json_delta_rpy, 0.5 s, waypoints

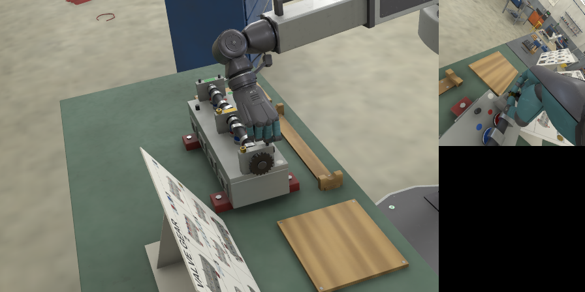R 710 186 154, 0 -1 -100, -16 99 -1, 0, tips 17 36 104, 19 59 104, 7 33 70, -8 29 64, -17 31 56. Base. Camera 1052 1185 850, -19 -81 -55, -95 30 -12

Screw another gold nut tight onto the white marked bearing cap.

{"arm": {"position": {"x": 0.0, "y": 0.0, "z": -6.0}, "rotation": {"roll": 0.3, "pitch": -0.1, "yaw": -0.2}, "thumb": {"thumb_x": 0.0, "thumb_y": 2.9, "thumb_z": -1.9}, "index": {"index_x": 0.8, "index_y": -5.2, "index_z": -2.5}, "middle": {"middle_x": 0.0, "middle_y": -0.1, "middle_z": 0.8}, "ring": {"ring_x": -0.2, "ring_y": -0.7, "ring_z": -0.1}, "little": {"little_x": 0.4, "little_y": 0.0, "little_z": 0.6}}, "base": {"forward": 0.1, "left": 0.0, "turn_left": 0.0}}
